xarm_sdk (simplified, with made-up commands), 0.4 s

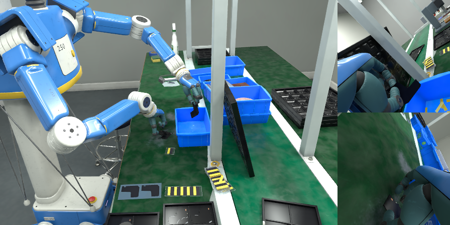R 483 -14 701, 19 -7 -98, 38 93 0, 24, tips 16 20 106, 17 73 108, 6 44 74. L 641 -43 839, 26 -39 -88, -49 74 -47, 0, tips 18 -40 106, 20 -50 108, 7 -45 63. Base. Camera 607 -1076 1345, -7 89 -46, 100 5 -5
right.set_servo_cartesian([483.1, -14.3, 700.7, 179.8, 11.8, 157.9])
right.set_gripper_position(211)
right.move_thumb(16.2, 19.7, 105.9)
right.move_index(16.8, 73.5, 107.8)
right.move_middle(6.2, 43.6, 74.2)
left.set_servo_cartesian([641.0, -42.9, 839.3, -152.0, -0.2, -146.5])
left.set_gripper_position(0)
left.move_thumb(17.8, -39.5, 105.9)
left.move_index(20.2, -50.5, 107.7)
left.move_middle(6.7, -44.8, 63.0)
base.move(0.0, 0.0, 0.0)

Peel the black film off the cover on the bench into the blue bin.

right.set_servo_cartesian([483.2, -14.5, 694.0, 179.8, 11.7, 157.9])
right.set_gripper_position(201)
right.move_thumb(16.2, 20.7, 105.9)
right.move_index(16.8, 71.5, 106.8)
right.move_middle(6.2, 43.9, 74.0)
left.set_servo_cartesian([642.2, -45.5, 812.3, -154.4, 0.0, -146.5])
left.move_thumb(21.7, -50.5, 99.9)
left.move_index(21.0, -41.0, 101.4)
left.move_middle(6.7, -44.9, 63.0)
base.move(0.0, -0.1, 0.0)
